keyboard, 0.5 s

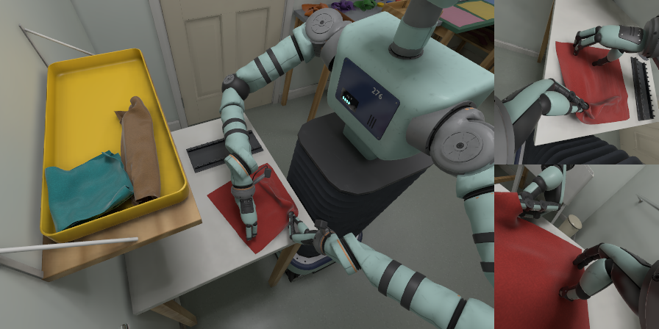R 27 697 292, 0 100 0, 15 -1 -99, 48, tips 13 9 105, 18 69 106, 3 70 105. L 157 670 313, -13 25 96, 62 -74 28, 0, tips 13 -44 103, 22 -39 105, 5 -43 107. Base. Camera 709, 2 80 59, 100 -3 0

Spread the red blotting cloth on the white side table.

R> a19 s1 e6
